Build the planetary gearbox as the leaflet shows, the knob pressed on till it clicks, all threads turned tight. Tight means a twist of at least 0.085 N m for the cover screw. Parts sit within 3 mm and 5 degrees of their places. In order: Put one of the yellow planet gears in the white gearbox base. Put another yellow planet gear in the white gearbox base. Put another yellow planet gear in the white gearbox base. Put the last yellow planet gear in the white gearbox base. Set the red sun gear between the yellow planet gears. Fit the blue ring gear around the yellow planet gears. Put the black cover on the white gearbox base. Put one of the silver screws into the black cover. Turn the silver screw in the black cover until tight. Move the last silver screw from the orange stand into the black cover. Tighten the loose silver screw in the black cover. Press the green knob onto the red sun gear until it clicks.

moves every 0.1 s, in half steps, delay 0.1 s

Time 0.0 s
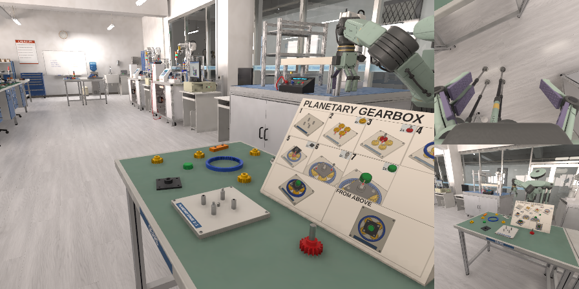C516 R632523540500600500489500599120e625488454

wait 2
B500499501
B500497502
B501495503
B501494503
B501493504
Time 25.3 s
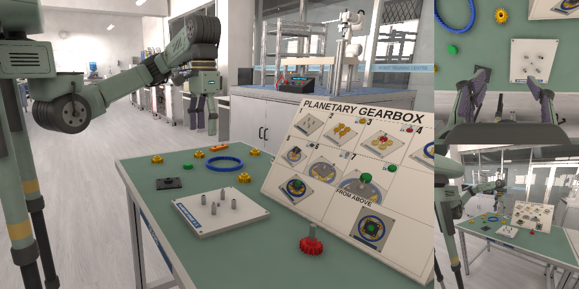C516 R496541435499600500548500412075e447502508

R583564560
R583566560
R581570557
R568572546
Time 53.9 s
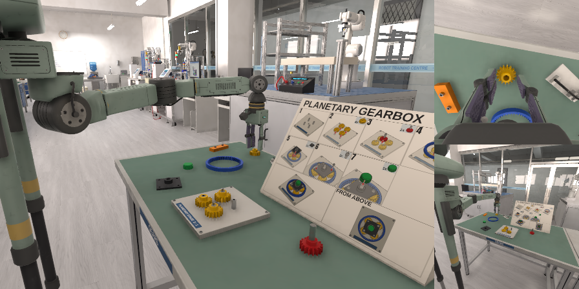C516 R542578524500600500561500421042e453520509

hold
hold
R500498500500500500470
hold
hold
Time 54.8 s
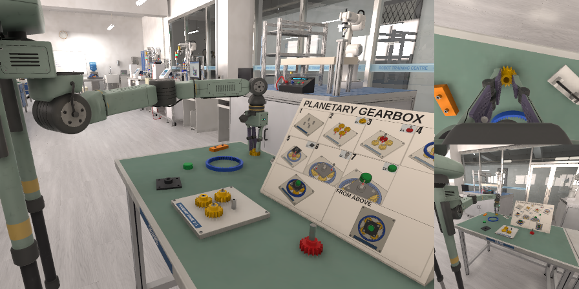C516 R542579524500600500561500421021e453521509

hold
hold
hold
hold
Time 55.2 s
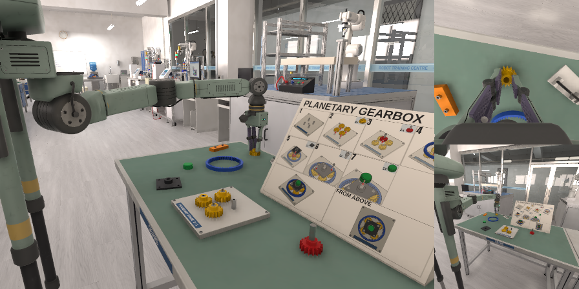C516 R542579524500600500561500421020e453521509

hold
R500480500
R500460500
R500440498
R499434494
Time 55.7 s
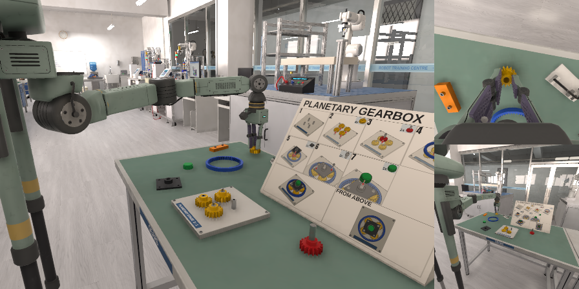C516 R542575524500600500561500421020e453519508

R493430476500498500500
R487438450
R479458419500498500500
R474482396500496502500
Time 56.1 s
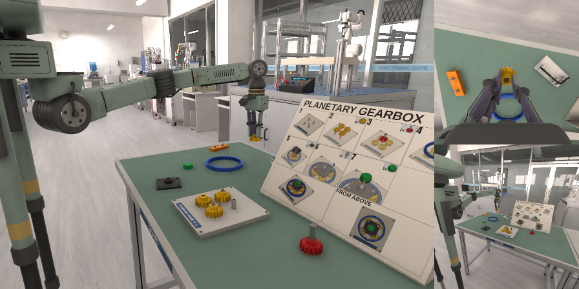C516 R541561519501600500562500421020e451512508

R471498385
R470500380498496502500
R470500380
R472500381498496502500
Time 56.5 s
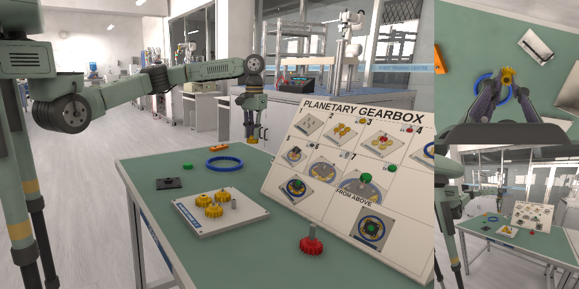C516 R535559495500600501564501423020e446509511

R472502379498496502500
R470502376498496502500
R470500378
R469500382498496500500
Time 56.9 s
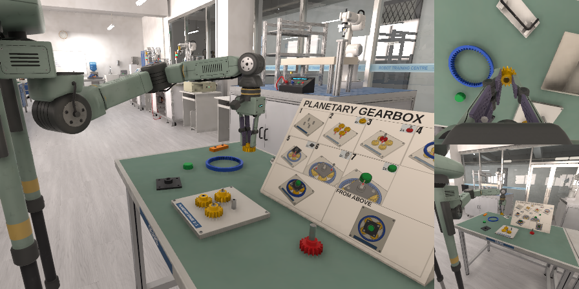C516 R528559470500600501566500425020e448508510

R470500378498496500500
R472500379500496500500
R470500380500496502500
R470500380
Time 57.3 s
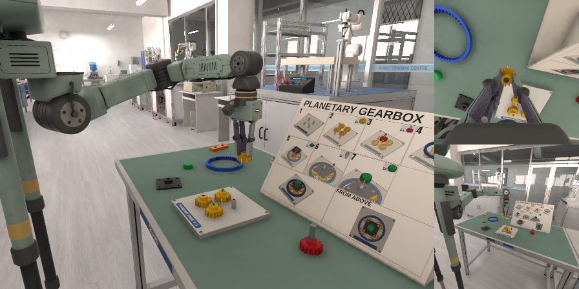C516 R522559445500600501568500427020e454505504

R471500383498498500500
R472502381498496500500
R473512393
R477524411
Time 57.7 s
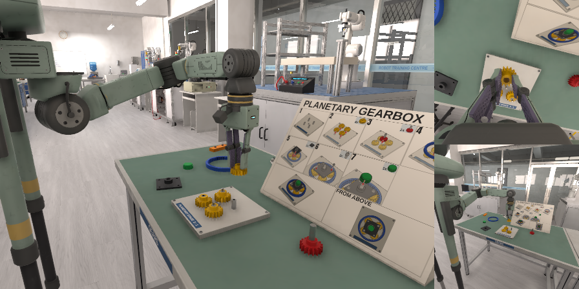C516 R516559419500600500570500428020e464503493

R486534444
R493534476
R499522494498498500500
R500506500
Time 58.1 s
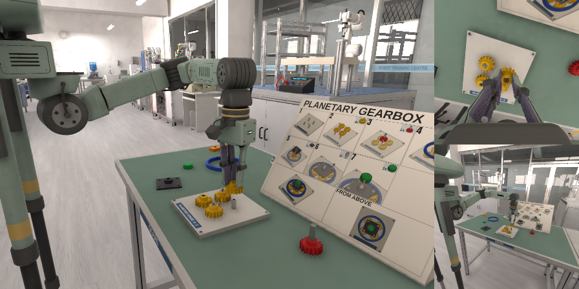C516 R512565406500600500570500429020e470504485

hold
hold
R502502500
R502506500500502500500
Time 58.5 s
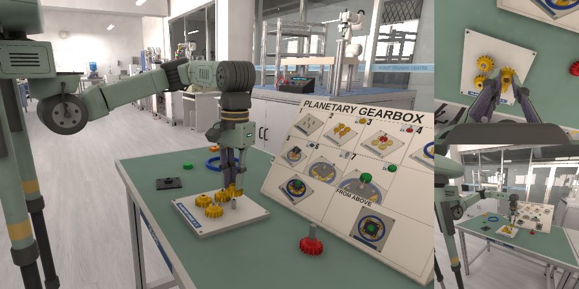C516 R512566406500600500571500429020e470505486

R500516500
R498526502
R500532500
R500532500
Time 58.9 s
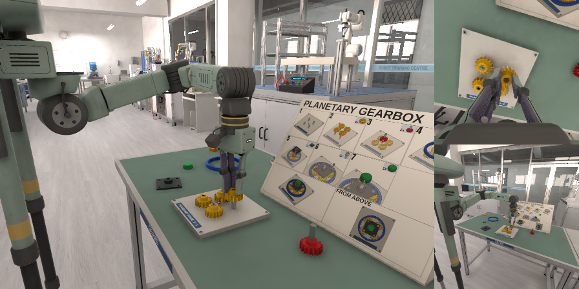C516 R512570406500600500570500429020e470506486

R500530500
R500526500
R500516500
hold
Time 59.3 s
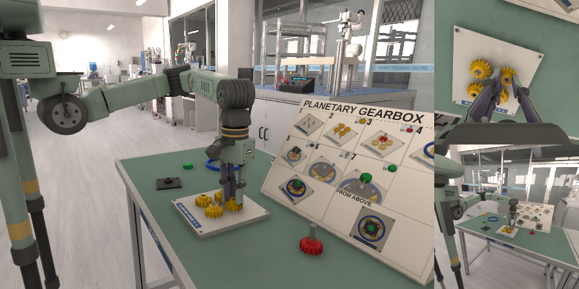C516 R512576406500600500570500429020e471509486

hold
R500502500500500500514
hold
hold
hold
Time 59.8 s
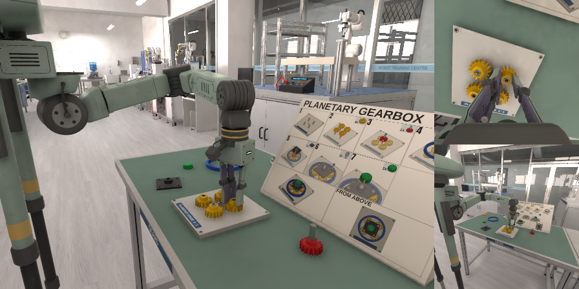C516 R512576406500600500570500429024e471510486

hold
hold
R500490500
R500472500
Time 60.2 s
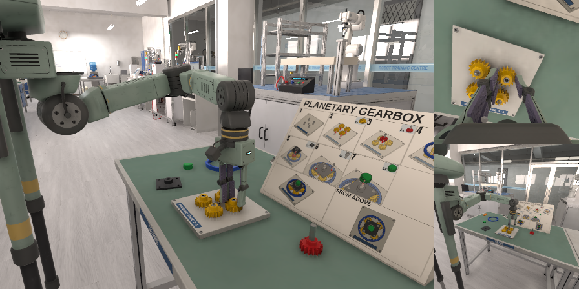C516 R512576406500600500570500429034e471510486

R505452497
R510440492
R527444473500500500506
R553464446
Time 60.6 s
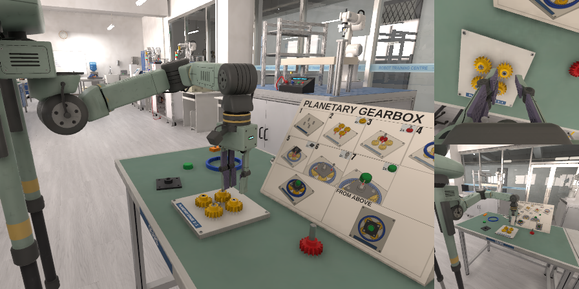C516 R514566405500600500570499429034e471506485

R576482427
R582496420
R584498417
R584500418
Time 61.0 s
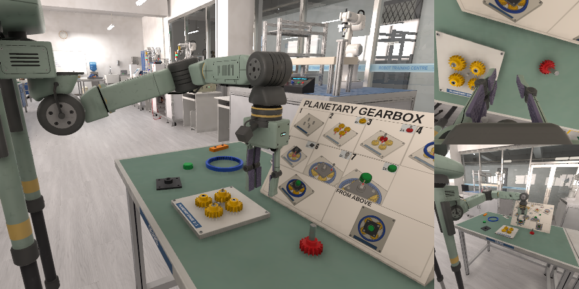C516 R529562389499600500570500429040e479505468

R579502421
R574508428500500498500
R558514443
R537522463
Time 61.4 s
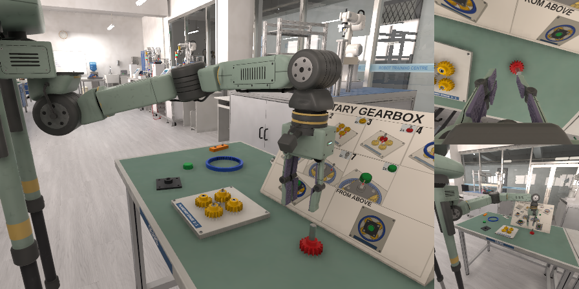C516 R545563373499600500570501429040e485509443

R520520484
hold
hold
hold
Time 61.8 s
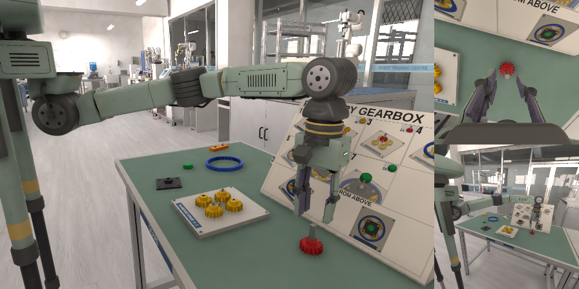C516 R549566370500600500570500429040e485512434

R498520498
R497540495
R497546495
R498536498
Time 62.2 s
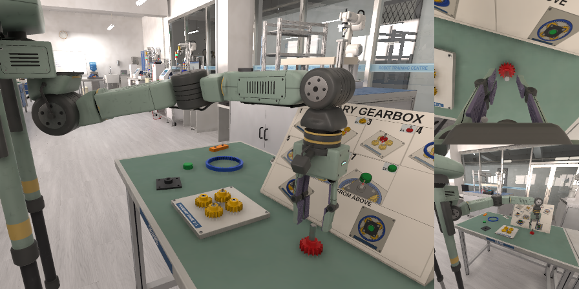C516 R549571369500600500570500429040e486513434

R500520500
hold
hold
R500500500500500500467
hold
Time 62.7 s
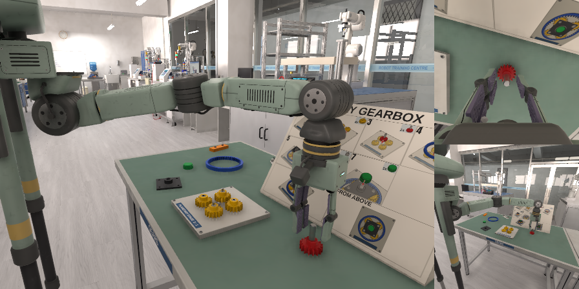C516 R549575369500600500570500429040e486516435

hold
hold
hold
hold
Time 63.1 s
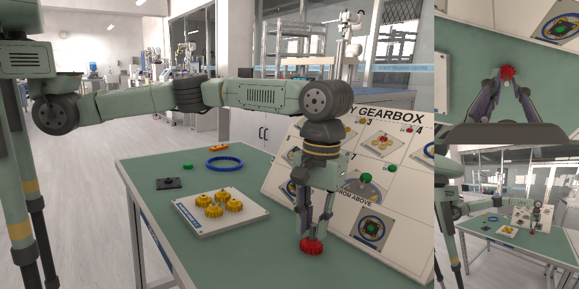C516 R549575369500600500570500429019e486516435

hold
hold
R500500500500500500497
hold
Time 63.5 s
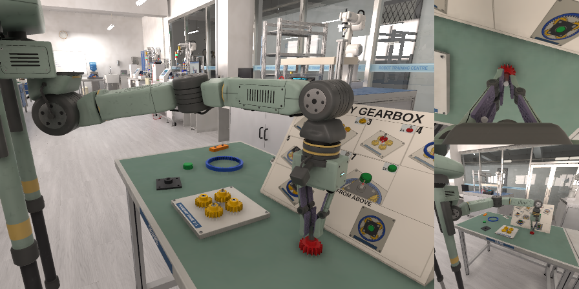C516 R549575369500600500570500429009e486516435

hold
hold
R500480500
R500460500
R498444500500502500500
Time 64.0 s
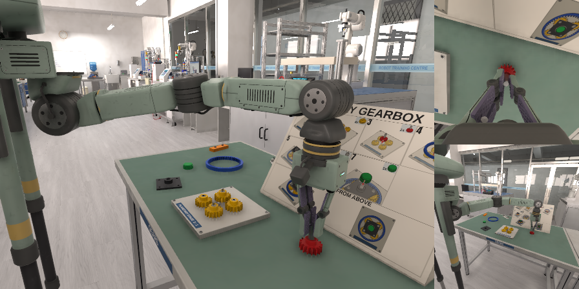C516 R549574369500600500570500429009e486515435

R495438503500504500500
R487434511500504500500
R472434524500504500500
R449452546500506500500
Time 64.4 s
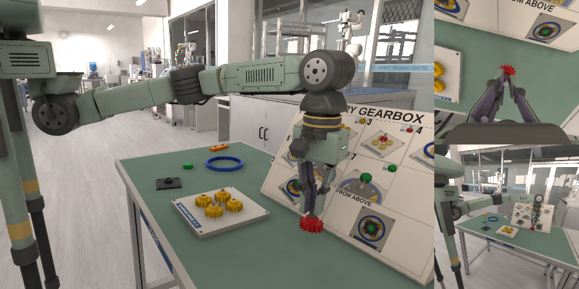C516 R547561370500600500569500427009e485509435

R426476563500508500500
R415492575500508502500
R411498576500508502500
R411500576502510502500
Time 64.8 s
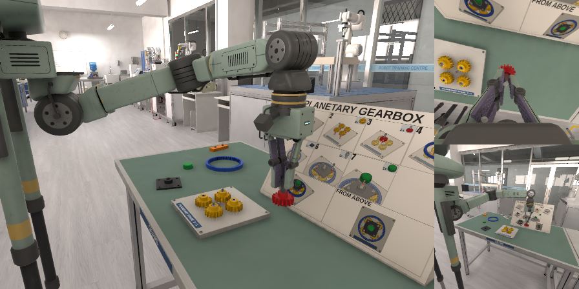C516 R533554382501600500565499424009e482503456

R411500576502510502500
R411504576499508504500
R414510573499508504500
R426530563502508502500e457504574
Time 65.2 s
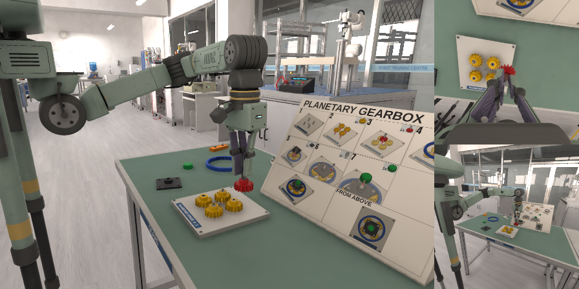C516 R515554398501600500560499420009e473501478

R444548547502506502500e467512556
R470550524
R490542510500502502500
R498524502
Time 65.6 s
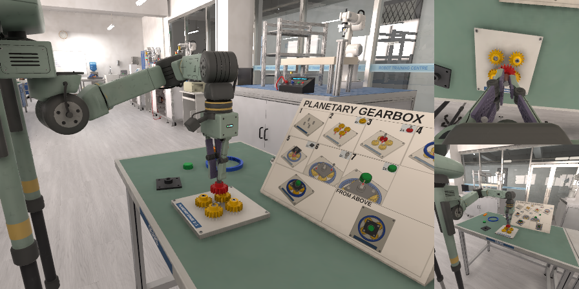C516 R503562408501600500556500417009e466503491

hold
hold
hold
R502500500500490500500
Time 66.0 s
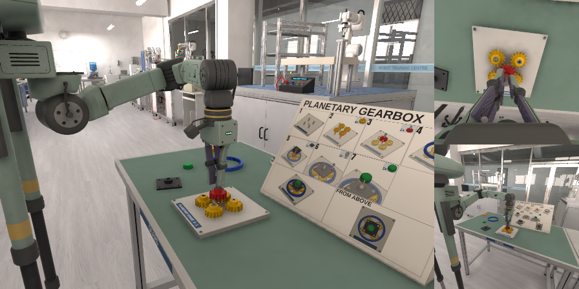C516 R503565409500600500556500417009e466504491

R502504500500480500500
R502510500500484500500
R500516500
R500520500
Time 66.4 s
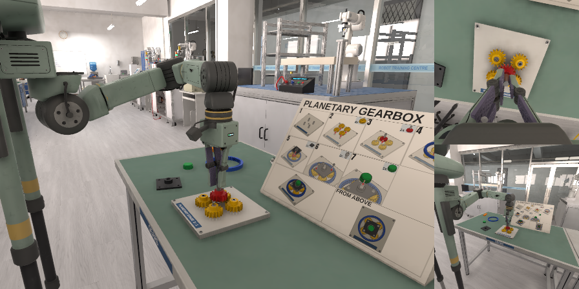C516 R503567409500600500564500423009e466504491

R500522500
R500520500
R500516500
R500510500
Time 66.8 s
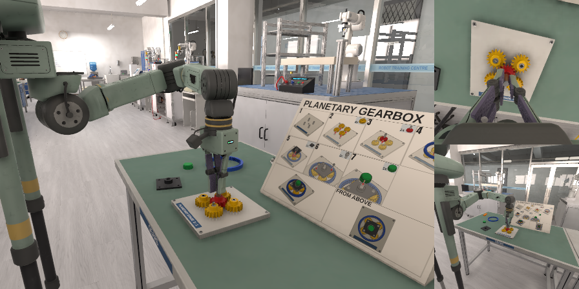C516 R503571409500600500563500423009e466506491

hold
hold
R500502500500500500515
hold
hold
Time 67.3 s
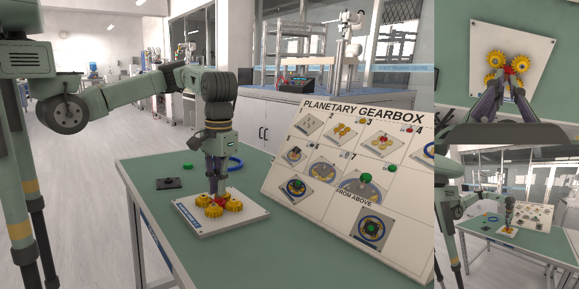C516 R503572409500600500563500423009e467507491

hold
hold
hold
R500488500
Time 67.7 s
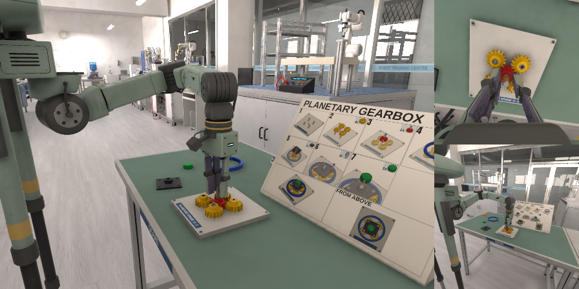C516 R503572409500600500563500423024e467507491

R500468500
R500456520500490500500
R495460556500474500500
R491472592500456500512
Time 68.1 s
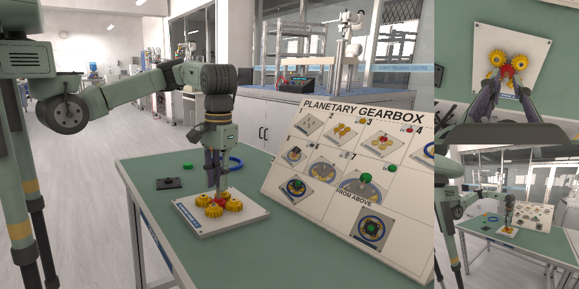C516 R503567410500600500565500424024e465504492

R489488612500442500500
R488496624500430502500
R488500624500426502500
R490500625502424500500
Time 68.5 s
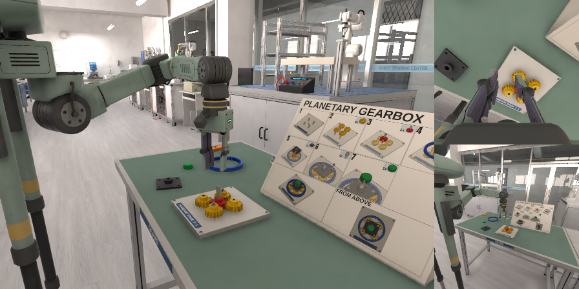C516 R501563433500600499590500457036e449501507

R489500623502422500500
R488500624502422500500
R490502627500424500500
R489510621500432500500
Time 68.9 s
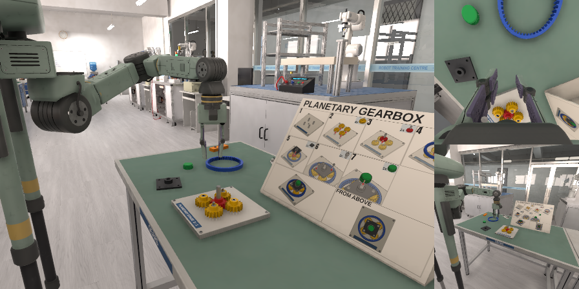C516 R498563459500600500599500512036e429499517

R491526605502442502500
R493538576502456502500
R497542540502472500500
R499532512502486498500
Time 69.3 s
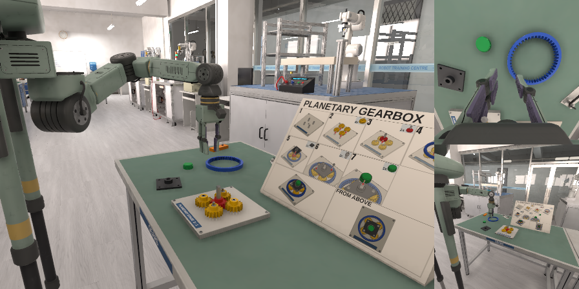C516 R496567481500600499585501553036e416500522

R500516500
R500504498500500500500
hold
hold
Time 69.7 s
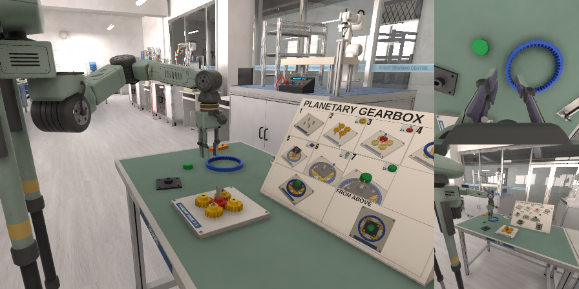C516 R496572482500600500581500559036e415501522

R500514500500498500500
R502528502500496500500
R503540503500494500500
R502542502
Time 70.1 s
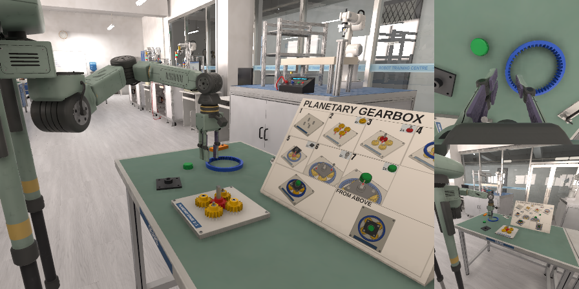C516 R496575483500600500580500559036e416503523

R500536502500498500500
R500526500
R502514500
hold
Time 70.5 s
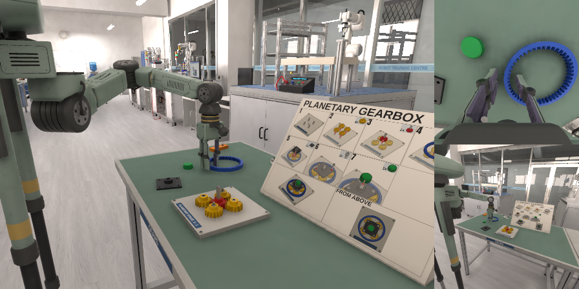C516 R497582483500600500579500561036e417506523

hold
R500500500500500500470
hold
hold
